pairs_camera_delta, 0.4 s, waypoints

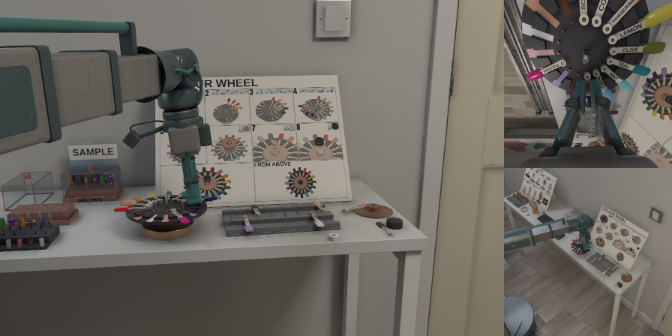R -108 50 840, 12 96 26, -14 -24 96, 6. Base. Camera 323, -1 -97 -25

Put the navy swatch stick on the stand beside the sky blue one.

position x=-1 y=+2 z=+0 grip=+7 | base forward=+0 left=+0 turn_left=+0.0
